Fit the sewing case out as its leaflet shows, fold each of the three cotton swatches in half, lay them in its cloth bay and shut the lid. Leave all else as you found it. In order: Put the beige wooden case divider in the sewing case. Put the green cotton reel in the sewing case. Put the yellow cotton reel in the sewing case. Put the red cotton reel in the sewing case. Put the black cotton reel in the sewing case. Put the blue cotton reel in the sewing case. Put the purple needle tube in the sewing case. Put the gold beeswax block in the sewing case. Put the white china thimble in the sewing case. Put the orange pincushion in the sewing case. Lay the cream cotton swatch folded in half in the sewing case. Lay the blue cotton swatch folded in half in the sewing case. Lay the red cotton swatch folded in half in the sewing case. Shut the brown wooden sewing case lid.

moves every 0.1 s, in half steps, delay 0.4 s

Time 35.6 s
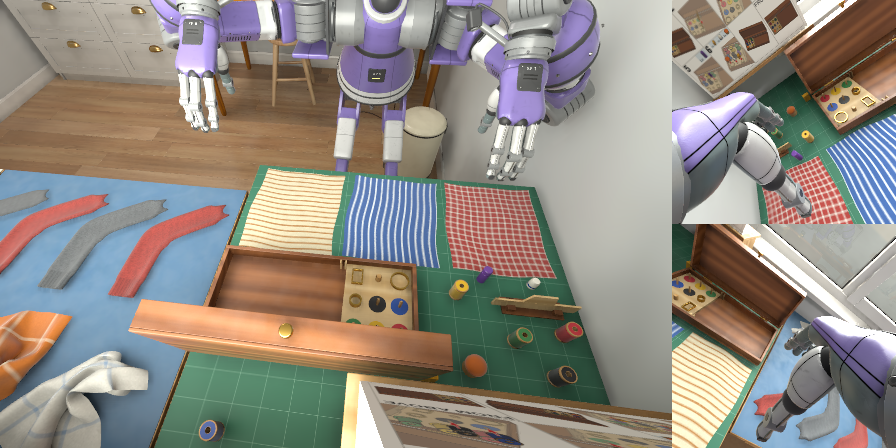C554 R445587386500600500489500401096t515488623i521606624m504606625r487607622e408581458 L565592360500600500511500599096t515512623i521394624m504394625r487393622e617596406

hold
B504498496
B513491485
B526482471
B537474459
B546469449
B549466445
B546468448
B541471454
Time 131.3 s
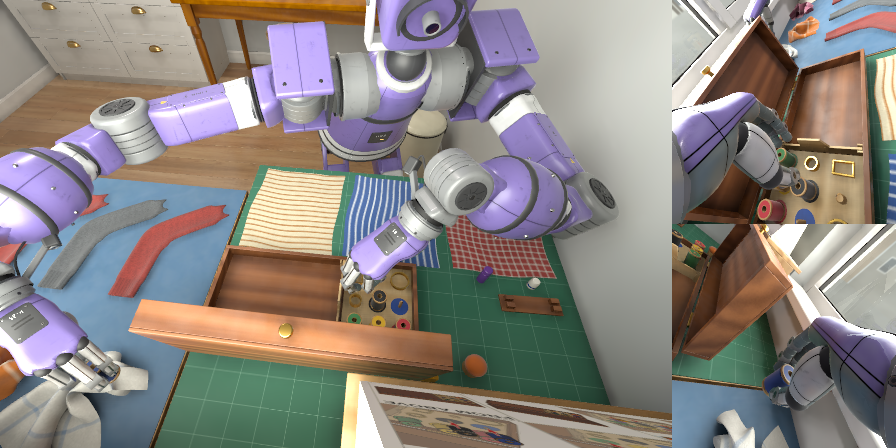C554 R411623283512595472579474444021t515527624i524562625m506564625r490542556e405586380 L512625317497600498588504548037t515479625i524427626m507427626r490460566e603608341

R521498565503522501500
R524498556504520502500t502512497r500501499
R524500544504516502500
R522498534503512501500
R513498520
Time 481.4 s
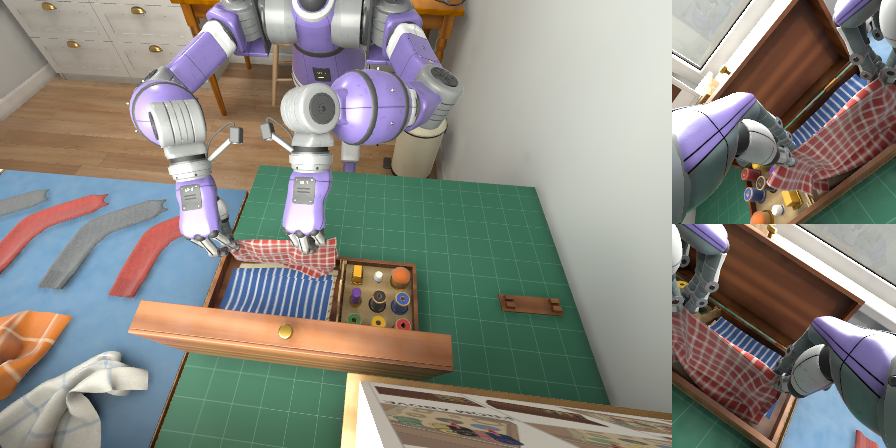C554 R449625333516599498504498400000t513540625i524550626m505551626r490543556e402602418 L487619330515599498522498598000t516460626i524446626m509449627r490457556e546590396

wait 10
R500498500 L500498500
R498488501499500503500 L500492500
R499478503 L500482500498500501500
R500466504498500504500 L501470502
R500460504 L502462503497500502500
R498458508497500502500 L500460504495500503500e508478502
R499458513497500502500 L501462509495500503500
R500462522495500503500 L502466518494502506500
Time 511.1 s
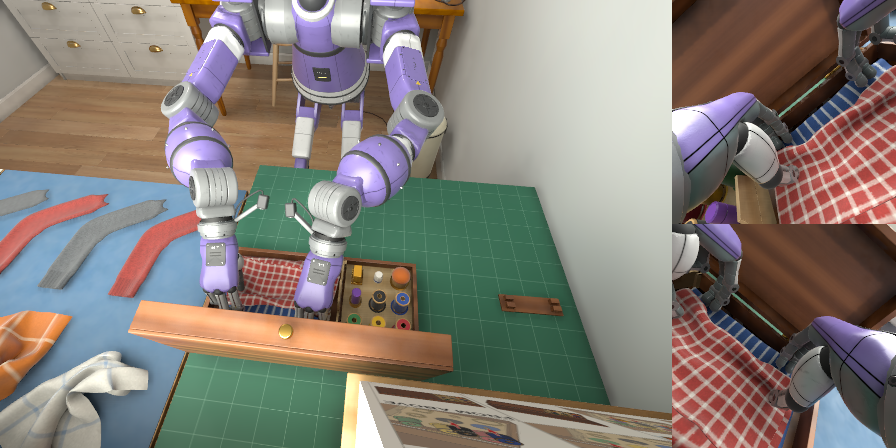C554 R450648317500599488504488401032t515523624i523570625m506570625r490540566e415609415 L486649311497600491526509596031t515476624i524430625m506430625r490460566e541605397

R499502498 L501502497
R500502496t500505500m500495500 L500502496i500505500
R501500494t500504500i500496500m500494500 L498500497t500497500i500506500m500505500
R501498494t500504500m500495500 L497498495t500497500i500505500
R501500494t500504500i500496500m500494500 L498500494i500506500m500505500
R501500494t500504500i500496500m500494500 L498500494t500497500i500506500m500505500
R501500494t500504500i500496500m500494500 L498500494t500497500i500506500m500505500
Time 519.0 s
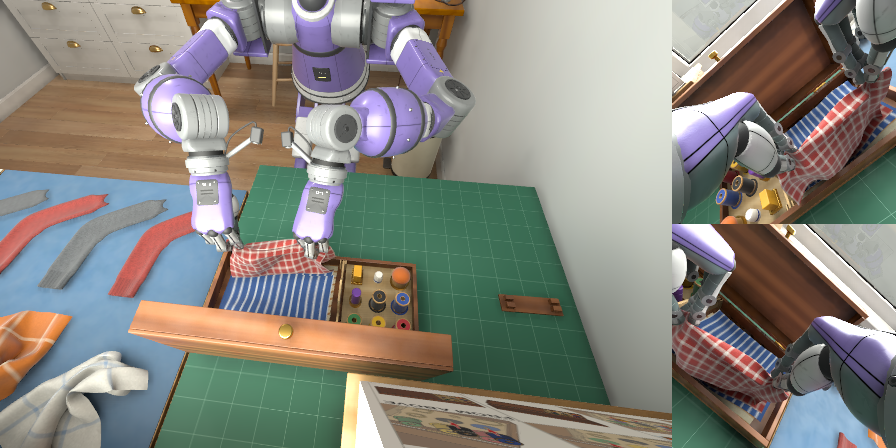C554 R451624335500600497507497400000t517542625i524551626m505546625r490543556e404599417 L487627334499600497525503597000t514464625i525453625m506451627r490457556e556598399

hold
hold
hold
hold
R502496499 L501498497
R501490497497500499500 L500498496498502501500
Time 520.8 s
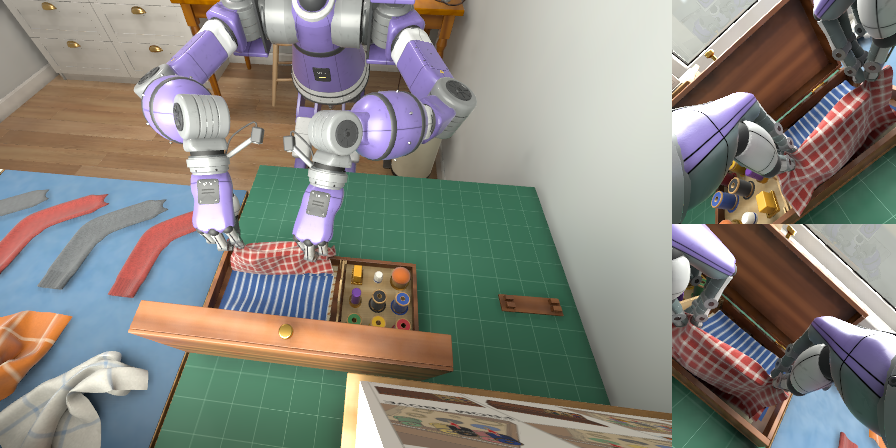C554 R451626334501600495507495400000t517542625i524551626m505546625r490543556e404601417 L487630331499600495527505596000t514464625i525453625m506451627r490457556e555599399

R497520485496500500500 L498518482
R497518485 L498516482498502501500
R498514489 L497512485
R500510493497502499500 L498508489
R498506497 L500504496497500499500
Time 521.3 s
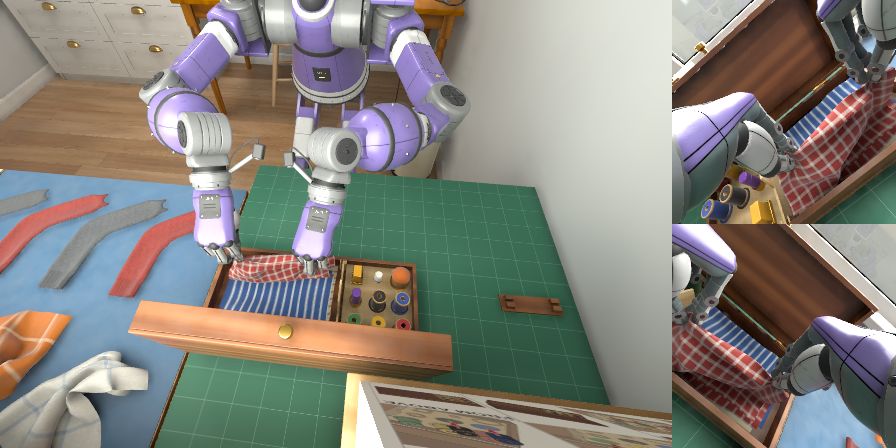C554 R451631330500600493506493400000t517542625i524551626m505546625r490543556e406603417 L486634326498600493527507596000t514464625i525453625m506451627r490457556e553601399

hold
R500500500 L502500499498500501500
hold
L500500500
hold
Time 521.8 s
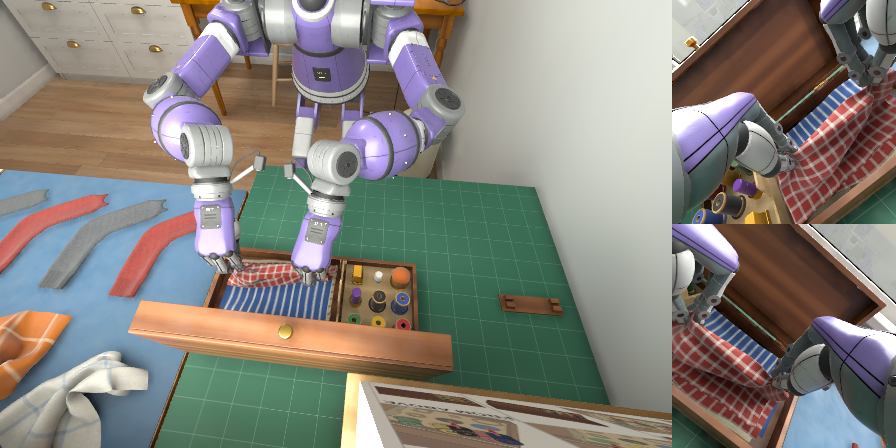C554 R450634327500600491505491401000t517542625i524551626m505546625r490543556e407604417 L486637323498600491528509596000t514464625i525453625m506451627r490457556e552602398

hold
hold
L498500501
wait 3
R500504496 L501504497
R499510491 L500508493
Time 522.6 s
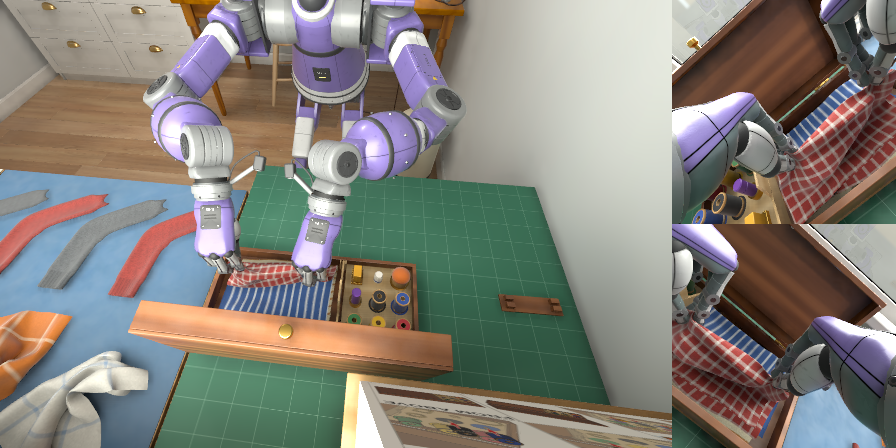C554 R450634327500600491505491401000t517542625i524551626m505546625r490543556e407604417 L486637323497600491528509596000t514464625i525453625m506451627r490457556e552602399

R499518484500498500500 L498512489
R497520481 L499514487500498500500
R497522481500498500500 L499518487
R499522479 L499518487
R499522479501498502500 L499518487502498499500
R499520479503498501500 L500518488
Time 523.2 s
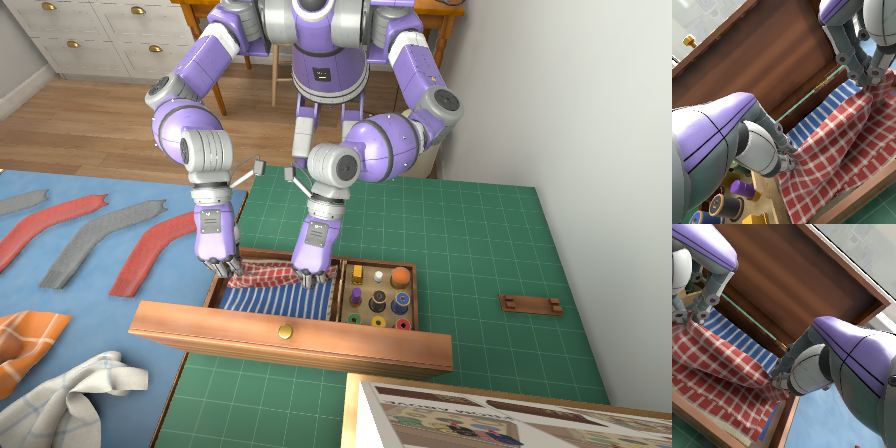C554 R450636325501600491505491401000t517542625i524551626m505546625r490543556e409605416 L486639322497600491528509596000t514464625i525453625m506451627r490457556e550603398

R499520479 L498520489502498499500
R497522481502498499500 L498520489502498499500
R497520481503496501500 L499518491503496501500
R499518484 L500516493
R501512487 L500512496502498499500
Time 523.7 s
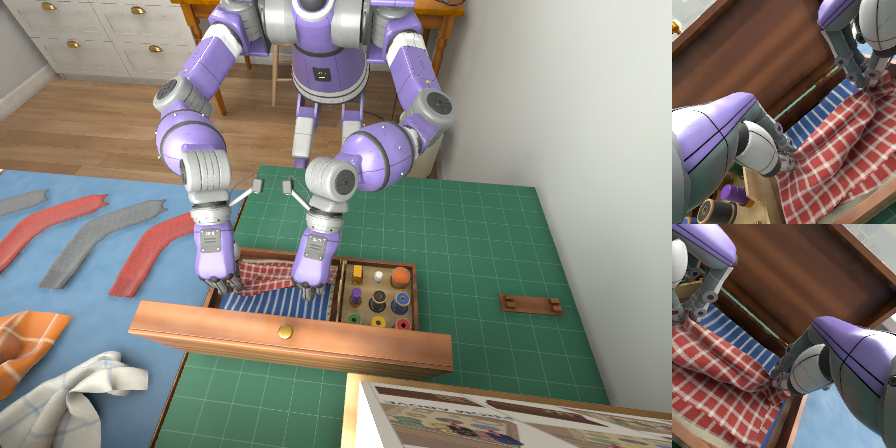C554 R450642320501600493507493401000t517542625i524551626m505546625r490543556e414605414 L485644319498600492526508596000t514464625i525453625m506451627r490457556e547604398

R499512491 L500508496
R500506496500498500500 L501504497
hold
hold
hold
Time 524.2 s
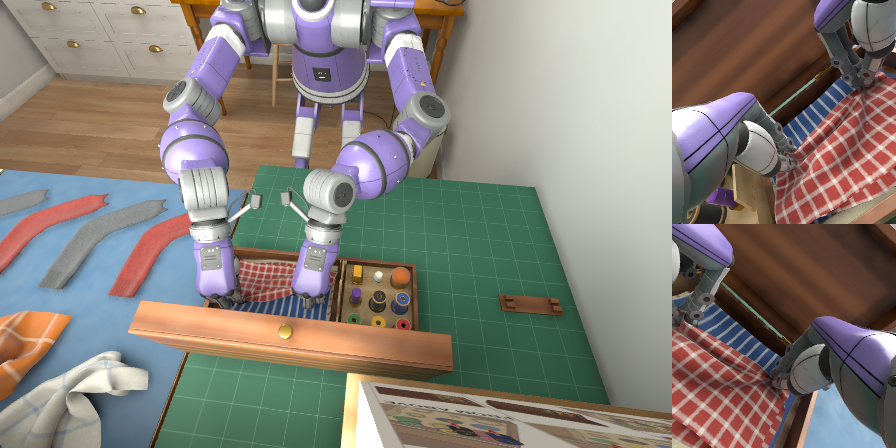C554 R449647316500600494509494401000t517542625i524551626m505546625r490543556e420605412 L485648317499600494524506597000t514464625i525453625m506451627r490457556e543605398

R499500498t500515494i498493497m500494496 L499500498t503482494i497506497m499509495
R500500496t499505497i499500499m501503498r500499504 L500500496t502490497i499499500m500500497r500501504
R501500494t499493499i500509500m501513500r500499505 L498498494t502501499i500490501m500490499r500502508
R501500494t498488500i500514501m501516500r500497508 L498498494t501506499i499490499m500487499r500501507
R501498494t497486501i500511499m501516501r500498507 L498498494t501508500i499484501m499488500r500501506
R501494494t499492501i500506500m500508501 L498496494i499491500m500493500
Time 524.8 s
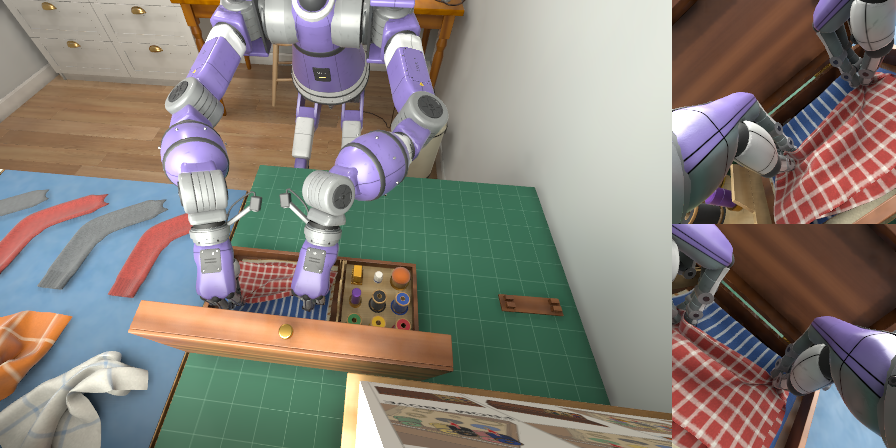C554 R449647315500600495510495401000t517542625i524551626m505547625r490543556e420605412 L485648316499600494524506597000t514464625i524452625m507450627r490457556e543605398

R501488497i500500499m500502500 L498490497i500496500m500498500
R500480500i500499500m500499500 L499482498r500500501
R498470501 L500470500m500501500
R500464504t500501500e490478499 L500464500e504478495
R503464512 L498462504500504500500t500499500e507476496
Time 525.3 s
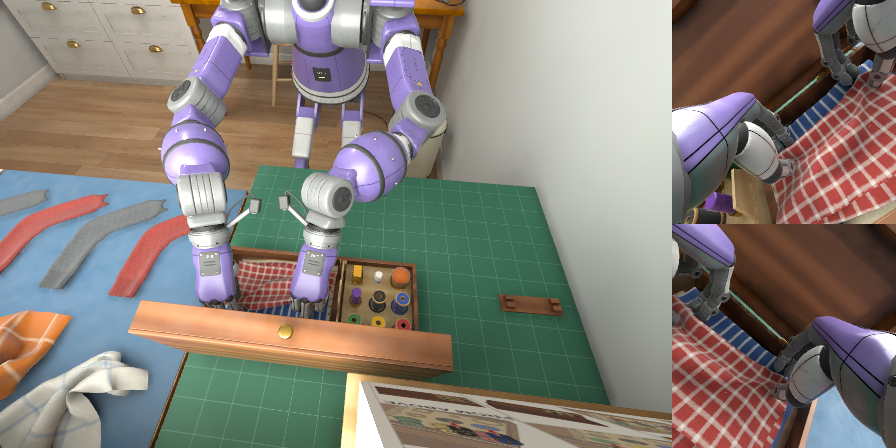C554 R450646314501600495510495401020t515530624i524564625m506565625r490540566e422603411 L485647315499600494524506597019t515470624i523436626m506436625r490460565e541604397

R506468520 L497464509500508500500
R506474527500498500500 L496466517500510500500
R507476529497498499500 L496472519498512501500
R505486526 L496480517498510501500
R502492518 L498488511500508500500
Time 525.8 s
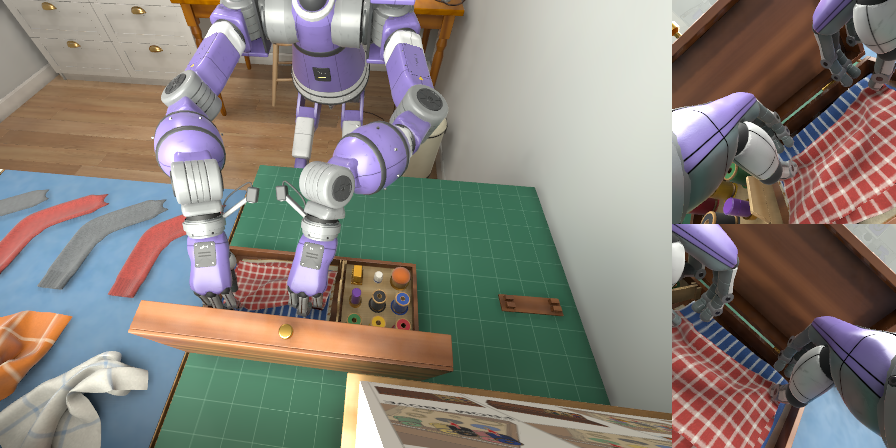C554 R450638316500600494510494401018t515530625i524563625m506564625r490540566e418600412 L484639315499600494526506596018t515470624i524437625m506437625r490460566e543600396

R501496509 L498494504500504500500
L500500500
R503500501500498500500
hold
Rt500503500i500498500m500497500
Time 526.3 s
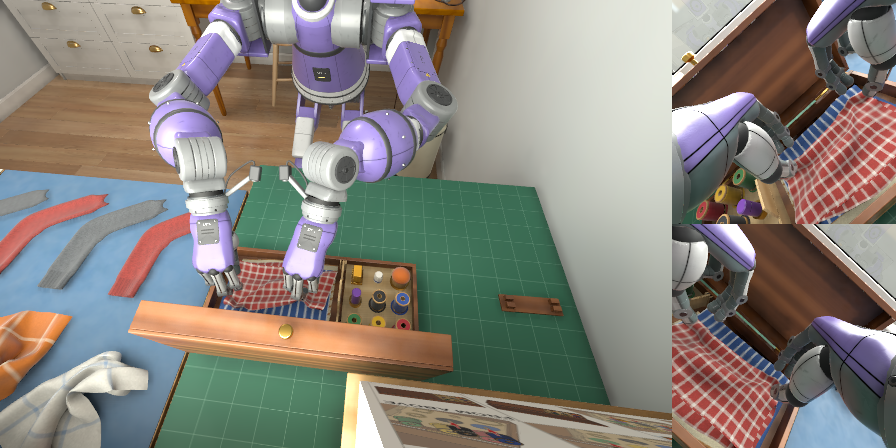C554 R451634321500600493510493401018t515531625i524563625m506564625r490540566e412601414 L483634319498600493534507594018t515469624i524437625m506437625r490460566e546599397

R508504505t500505500i500495500m500495500 L506498501
R518508510499498498500t500505500m500495500 L513494501
R527512516497496499500t500502500m500498500 L523490502
R534516519497496499500t500509497i499496498m500496498r500500499 L525488503
R535520520497496499500t500502500i500498500m500498500r500500501 L528488503
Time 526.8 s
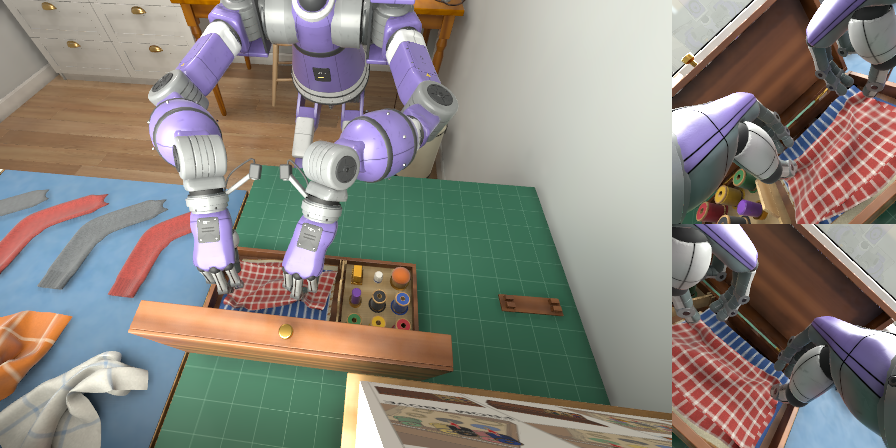C554 R451634322501600493511493401015t515532625i524562625m506562625r490540566e412602414 L483634319498600493534507594018t515469624i524437625m506437625r490460566e547599397

R535522520497494499500t500507498i499497499m500497499r500500499 L527488504
R533524522497494499500t501513495i499494498m499494497r500500497 L527488504
R534524519497494499500t500497501i500500501m500500501r500501500 L527488504
R531528518497496499500r500500501 L528488506
R528528518497496499500 L528488506
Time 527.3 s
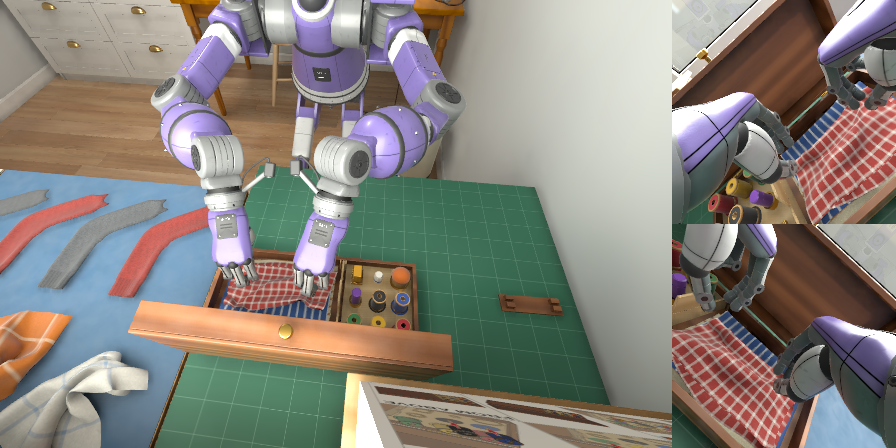C554 R459638326501600491514491401002t515539624i523557625m506557625r490540566e411606415 L489631320498600493534507594018t515469624i524437625m506437625r490460566e552599398

R521532515e500514504 L525488505
R512532507500498500500 L520488506
R504528502500498500500 L516492506
R502522499 L512494504
hold
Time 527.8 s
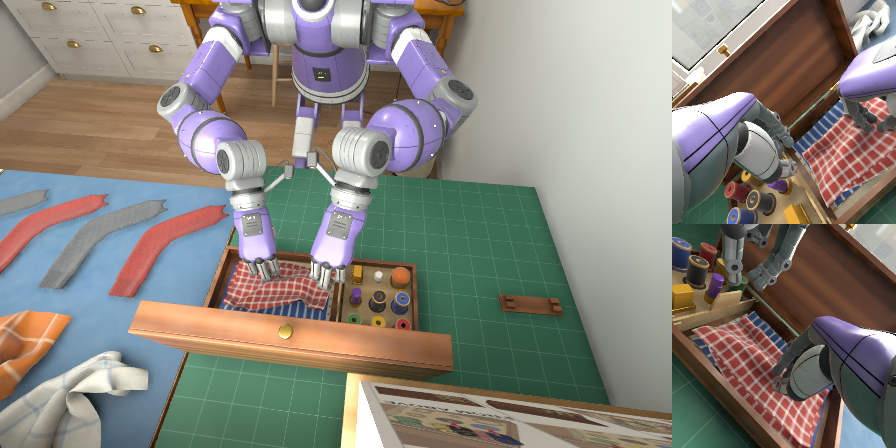C554 R467645331502599488519488403004t515537624i523556626m506556626r490540566e412611417 L497628321498600493533507594018t515469624i524437625m506437625r490460566e558598399

hold
L502502499
hold
hold
hold
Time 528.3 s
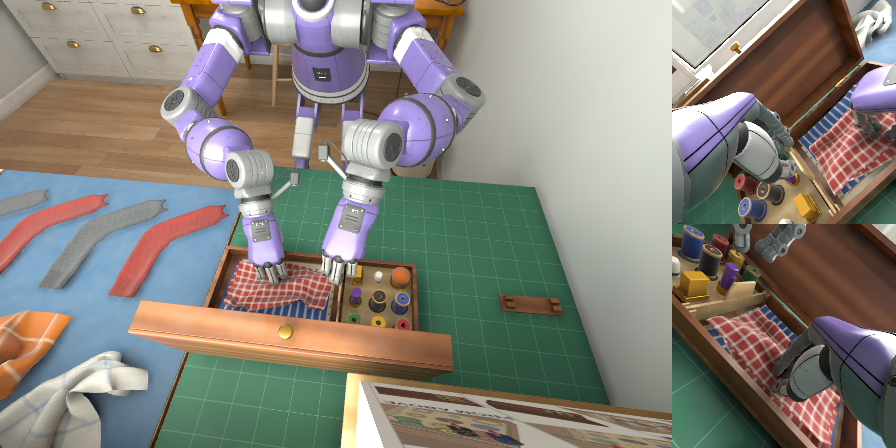C554 R468650331502599488520488403005t515537625i523556626m506556626r490540566e412613417 L500626322498600493534507594018t515469624i524437625m506437625r490460566e561598400

Ri498507500m498507499
hold
Ri498516503m499512503
Ri498515502m500515504
Ri499516502m500515504
Ri500516500m500516503
Rt500499500i500516499m500516502
Ri500516498m500515501
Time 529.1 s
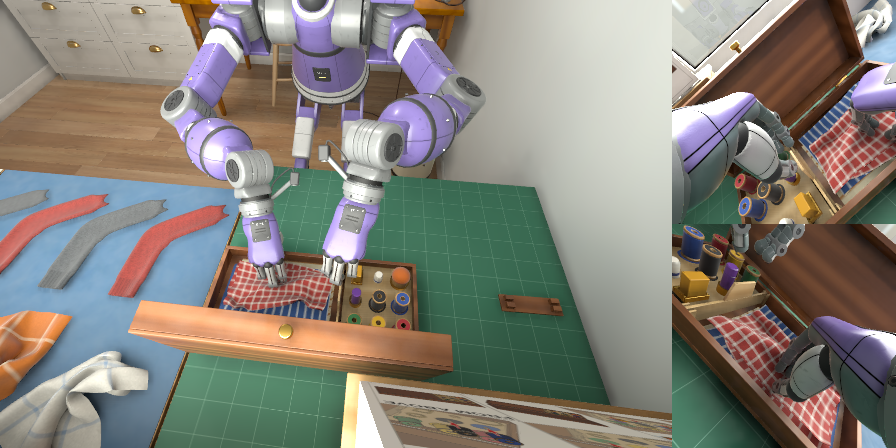C554 R468650331502599488520488403015t515537624i521568628m505566627r490540566e412613417 L500626322498600493534507594018t515469624i524437625m506437625r490460566e561598400

Ri500516497m499514499
Ri501515496m499512498
Ri501513496m500512497
Rm500512497
Ri500503499m500512497
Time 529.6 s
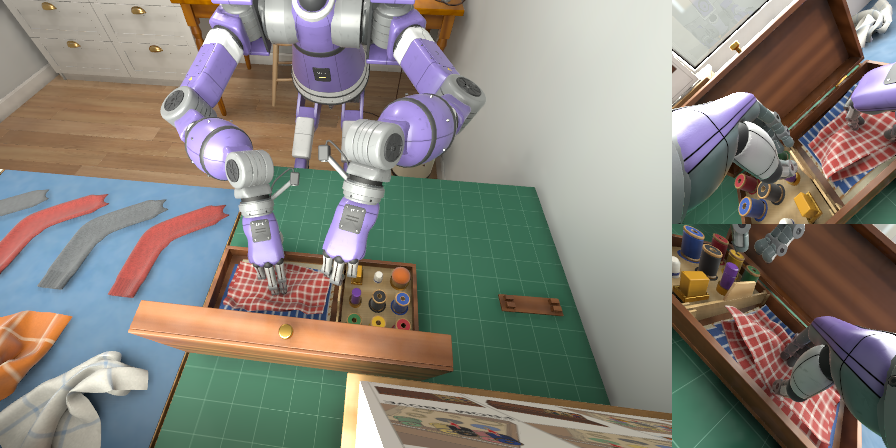C554 R468650331502599488520488403039t515537624i521593627m505590630r490540566e412613417 L500626322498600493534507594018t515469624i524437625m506437625r490460566e561598400

Ri500502500m500510497
hold
Ri500502500
Ri500502499
hold
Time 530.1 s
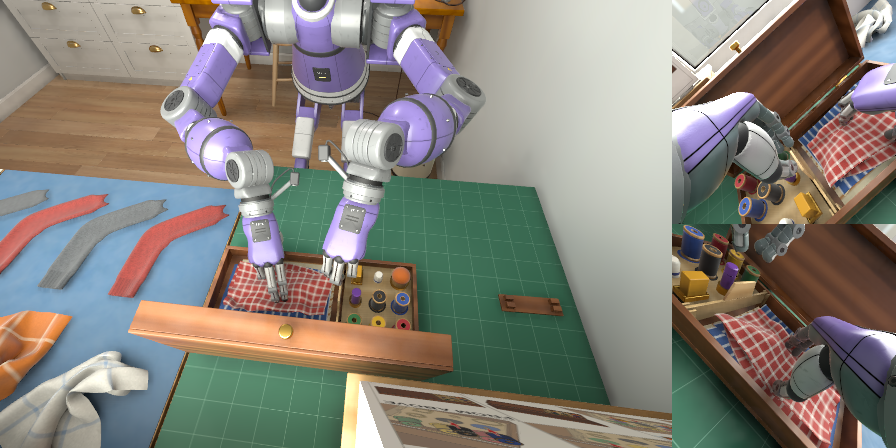C554 R468650331502599488520488403056t515537624i521608623m504609626r490540566e412613417 L500626322498600493534507594018t515469624i524437625m506437625r490460566e561598400

hold
hold
hold
hold
hold
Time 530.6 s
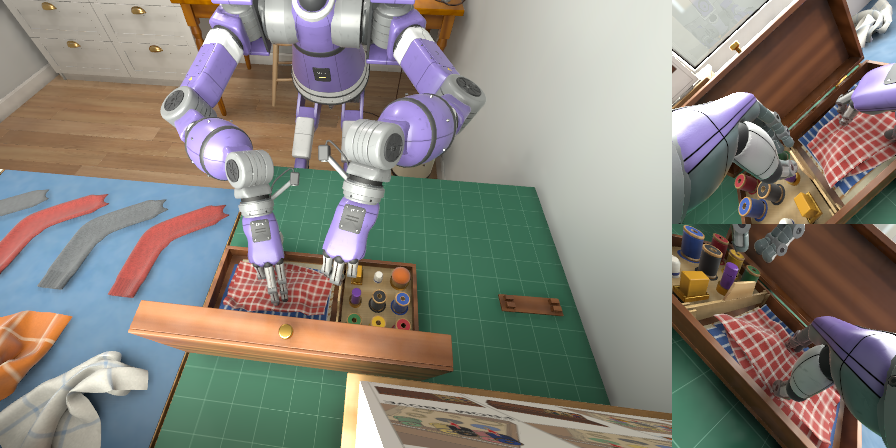C554 R468650331502599488520488403059t515537624i521609623m504613625r490540566e412613417 L500626322498600493534507594018t515469624i524437625m506437625r490460566e561598400

R500494500
R499482498
R496468498
R493462497500502500500
R494476499
R499492498
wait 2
R487488494503504501500t500487500i502495502m502491501 L493502497500498500500t500504500i500497500m500497500
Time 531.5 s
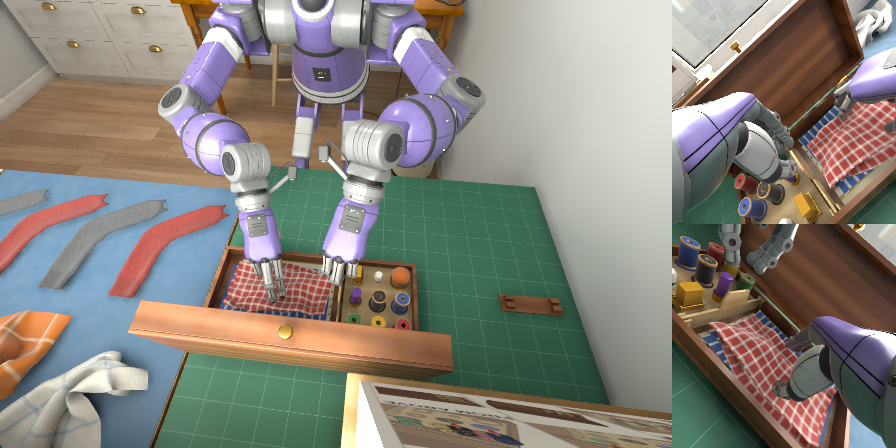C554 R467644331502599488519488403059t515537624i521609623m504613625r490540566e412610416 L500626322498600493534507594018t515469624i524437625m506437625r490460566e561598400

R472480487503508501500i502489502m502485501 L486506493500496500500t500507500i500493500m500493500
R465476482503510501500i502487502m502483501 L478512488500494500500t500507500
R465482482504510500500t500495500i501489500m501488500 L474514486500494500500e473496491
R465482480504510500500i500489500m500489500 L472516487500494500500
R465484480503508501500i500488500m500488500 L472516487500494500500
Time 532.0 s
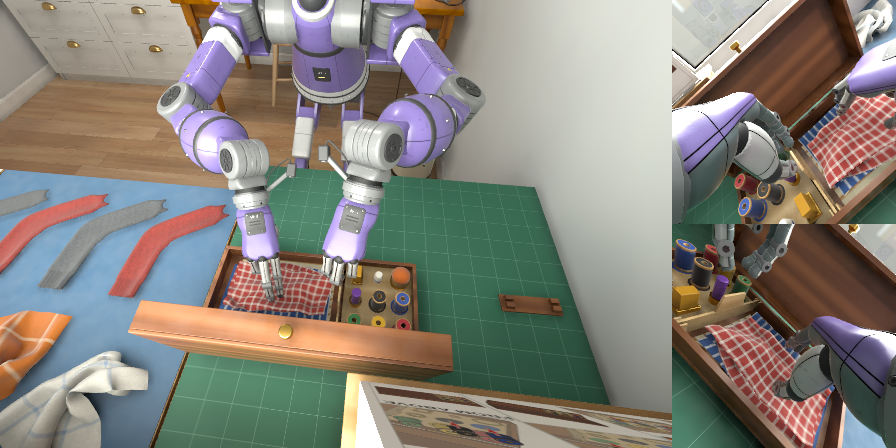C554 R466642330502599489517489402061t515531624i522606624m505608625r490540566e412609416 L499627322498600493533507594021t515471624i524435625m506435625r490460566e559598400

R467486478501508502500i500488500m500488500 L472518487500494500500
R466488477501510502500i500488500m500488500 L474518486498494501500
R470492479501510502500i500488500m500488500 L476518489498496501500
R470492479500508500500i500499500m500499500 L479518490499496498500
R477494484500506500500t501514497i500495499m500495498r500500499 L485512491
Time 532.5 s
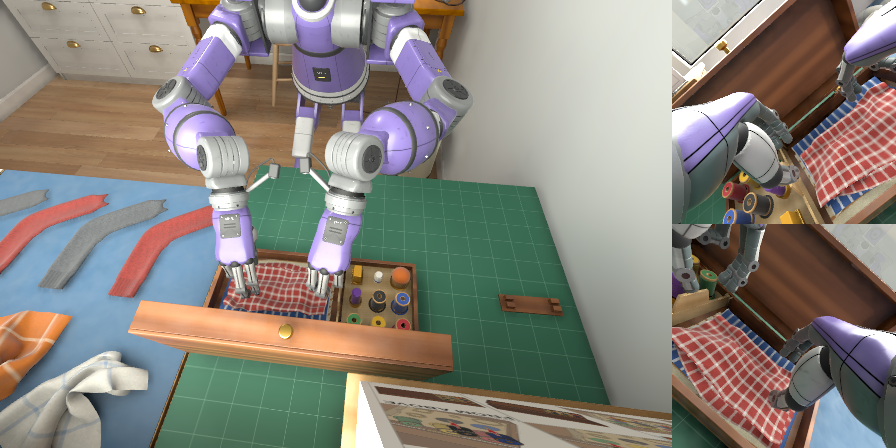C554 R456637325501600492509492401047t515523624i523585625m506586626r490540566e412604414 L492631318498600494528507596032t515477624i524430625m506430625r490460566e551598397

R484498489500504500500t499500500i500496500m500495500r500500501 L487508494500498500500
R491500494t501506499i500493500m500493499r500500499
R496500498500502500500t502516495i499488498m500488497r500501498
Rt500496501i500499500m500500501r500500501
Rm500502501r500500501
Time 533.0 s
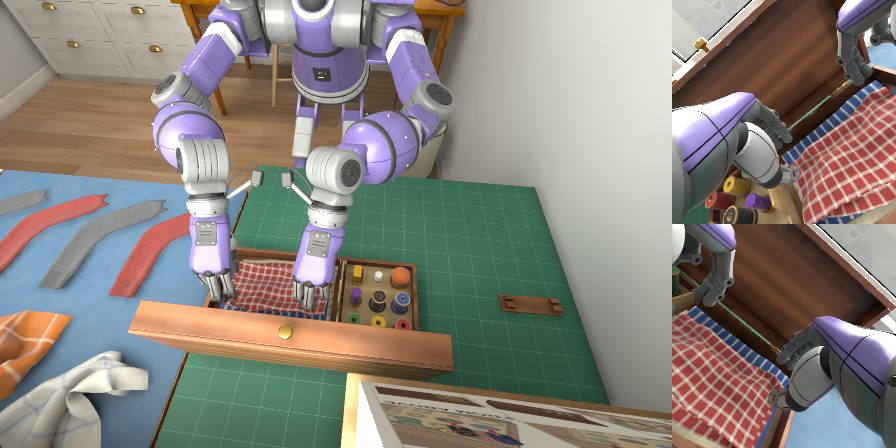C554 R449635320500600493501493400030t515529623i524574625m506575625r490540565e414602413 L487635315499600493524507597032t515477624i524430625m506430625r490460566e545599397

Rt499492503i501501501m500501502 L499502498t500497500i500502500m500503500
R501504494500498500500i500496500m500495500 L497506495t500495500i500504500m500505500
R500510488t500503500m500495500 L495512492500502500500t500495500m500505500
R499516484503498501500t500504499i500499500m500499499 L492518488502502499500t500499500i500499500m500501500
R497520481503498501500t500512497i500496499m500497498r500500498 L490524485502504499500t501492498i499503499m500504498r500500499
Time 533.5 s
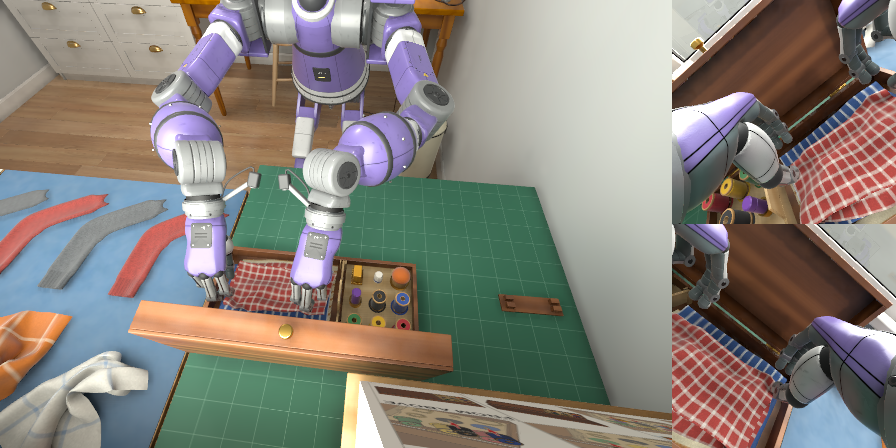C554 R448635319500600493500493400027t515527624i523569625m506570625r490540566e414602413 L486635315498600493524507597032t515477624i524430625m506430625r490460566e544599396

R498524482t500502500i500499500m500499500r500500501 L490528485t500499500i500501500m500501500r500501500
R497526485500498500500t500506498i499497499m500496499r500500499 L494530487t500494499i500503500m500503499r500500499
R500528488t500493502i500501501m500500502r500500501 L495530492500500500500t501487496i500506499m499507498r500500497
R498528489m500501501 L493530493t499502501i500500501m500499501r500500501
R498528494 L497528495i500499501
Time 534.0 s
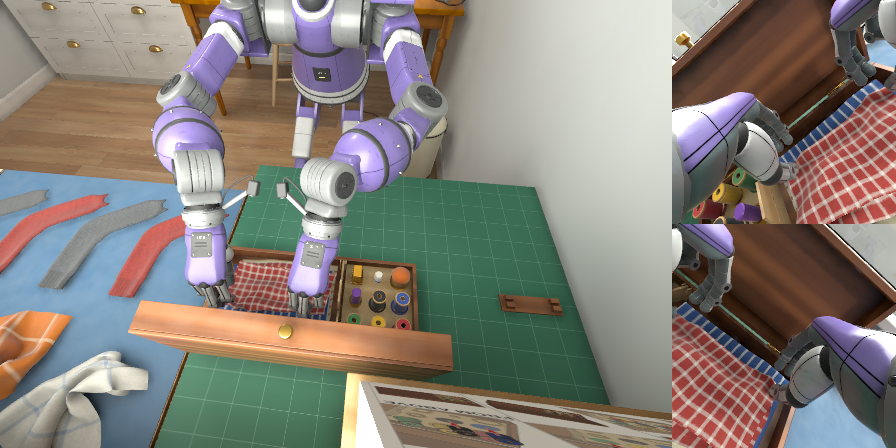C554 R448639316500600495502495400013t515535623i524563625m506564624r490540565e419601412 L485639312499600494526506596020t516469624i523434625m506436624r490460566e539600396

R501526497 L498526497500500500500r500500502
R500518500 L500520500m500498500
R500514500 L500514500
L500508500
hold
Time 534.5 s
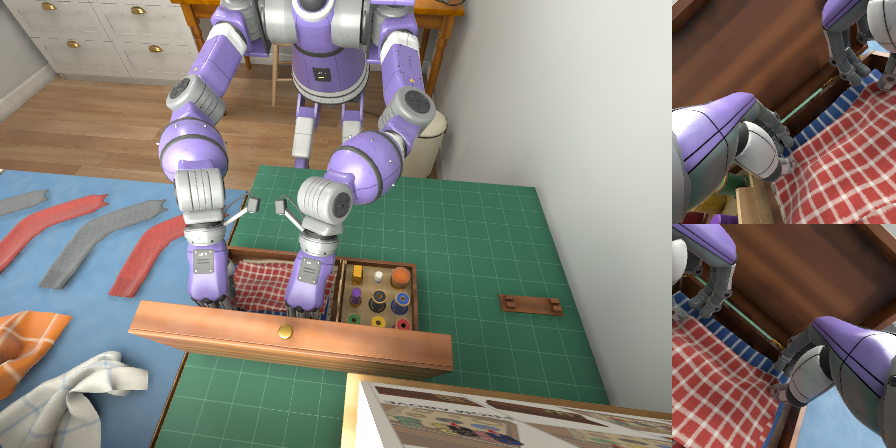C554 R447646313500600495503495400019t515530625i524563626m506564625r490540566e422604411 L483647310499600495526506596018t515469624i523435626m506436625r490460566e535603397

hold
Lt501501500
Rt500504500i500497500m500497500 Lt501496500i500504500m500502500
R499502503t500506500i500494500m500495500 L501500502t500494500i500506500m500505500
R499502506t500506500m500495500 L502500503t500494500i500506500
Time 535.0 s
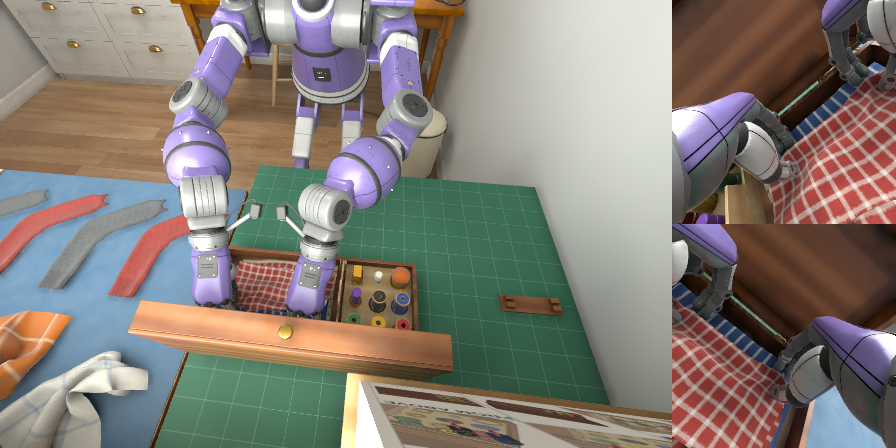C554 R448648313500600495503495400019t515530625i524563626m506564625r490540566e423604411 L483650310499600495526506596021t515471625i523435626m506435625r490460566e535604397

R499502506t500506500i500494500m500495500e488498503 L502502506t500495500i500506500m500505500
R500502507t500505500i500494500m500495500 L503502508t500495500i500506500m500505500
R500500507t500505500i500494500m500495500 L503500508t500495500i500506500m500505500
R500500507t500506500i500493500m500495500 L502500506t500495500i500507499m500505500
Rt500507500i500493499m500494500 L500500504t500494500i500507499m500505500
Rm500494499 Lt500493500i500506499m500505500
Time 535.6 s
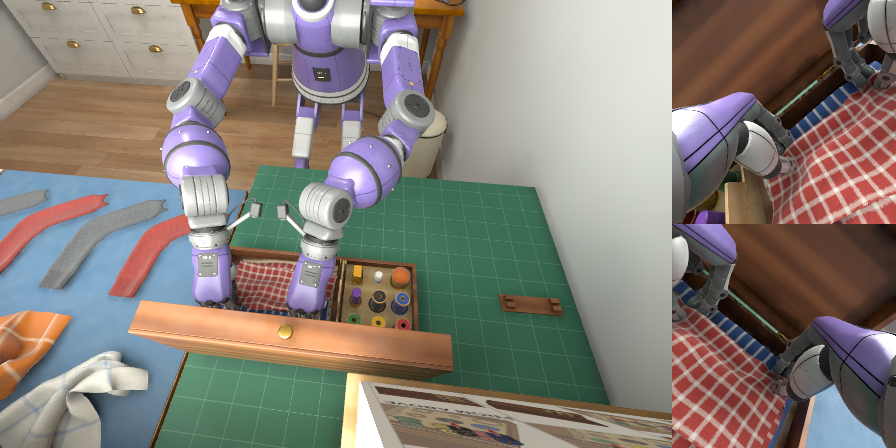C554 R447649314500600494503494400004t515538625i524556626m506557625r490540566e420605412 L483650311499600495526506596006t515463625i524444626m506441625r490460566e537604397

R501500502t500504499i499494498m500493499 L501500502t500493499m500506499
Rt501510497i498493498m499494498 Lt500496499m500507499
Rt501517495i497491497m499492496r500500498 Lt500491498m500504498
Rt502524492i496489496m498490494r500500497 L500502500t501483496i497507498m499506497r500500499
Rt502524492 Lt501477493i496509497m499508495r500500497
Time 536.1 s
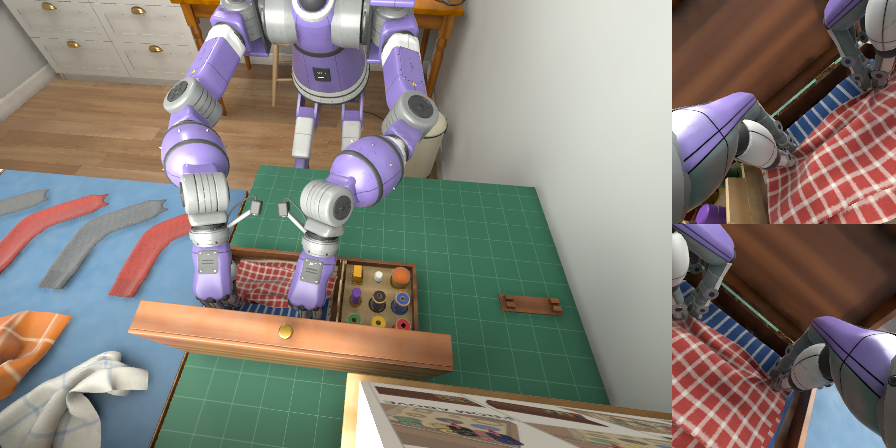C554 R448648316500600495503495400000t515539626i525551626m507552627r490540566e419605412 L484649312499600495526506596000t515460626i525449626m507446627r490460566e538605397

Rt503524492m499489494r500500497 Lt502476491i496511496m499510494
Rt503524492r500500497 Lr500500497
Lr500500497
Rr500501497
Lr500500497
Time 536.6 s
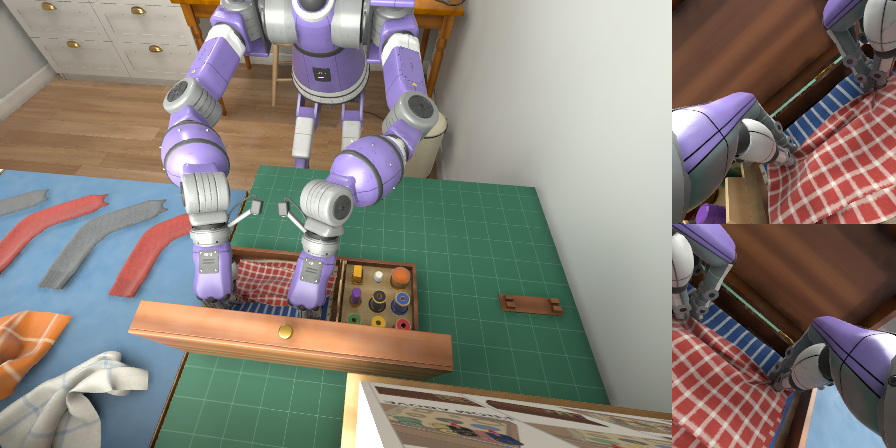C554 R448648316500600495503495400000t514540626i525548625m505551627r490540563e419605412 L484650312499600495526506596000t515459626i524449626m507446627r490460564e538605397

R498496501r500501497 L500496500r500499497
R498490501 L500488500
R499480503r500501498 L500480500r500499498
R500476504 L501476502t501477492r500499498
R502476506r500501499 L502474503e509480496
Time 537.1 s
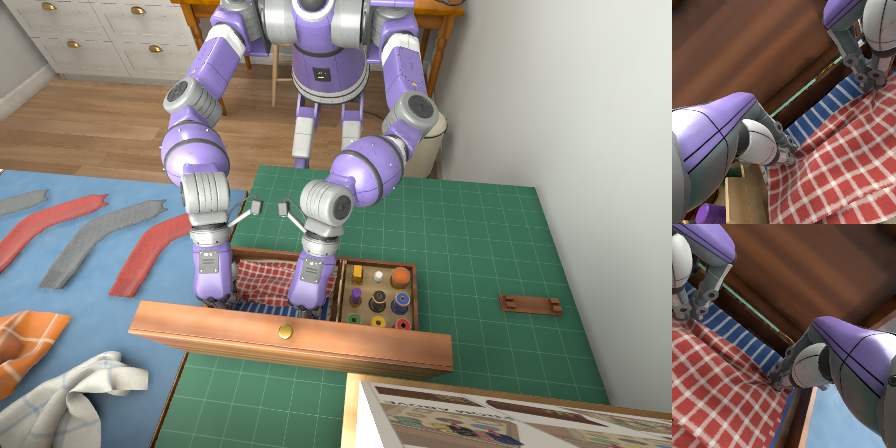C554 R448648316500600495503495400000t514540626i525548625m507552627r490541558e419605412 L484649312499600495526505596000t515459626i525449626m508446627r490460559e538605397

R501476509r500501499 L500474504r500499499e507482496
R501476513 L500476507r500499499
R501480516 L500478512
R502482518 L503478515
R502482518 L503478515
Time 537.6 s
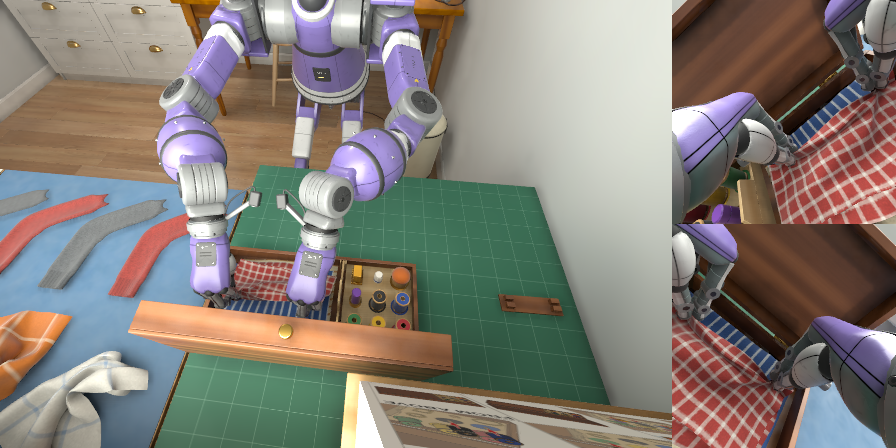C554 R448643317500600494503494400000t514540626i525548625m507552627r490543556e417603413 L484643313499600495526506596000t516459626i525449626m508446627r490458556e540601397

R502482518 L503480515
R501482516 L503482515
R501484516 L503484515
R503486515 L503484515
R500490512 L501488513
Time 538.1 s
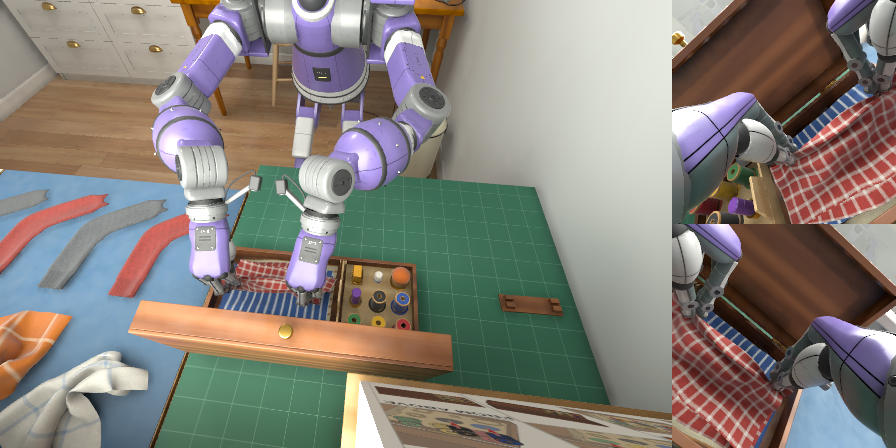C554 R448638322500600494503494400000t514541626i525548625m507552627r490543556e412603414 L484638317499600494526506596000t516459626i525449626m508446627r490457556e543600397

R501492509 L501492509
hold
hold
hold
hold
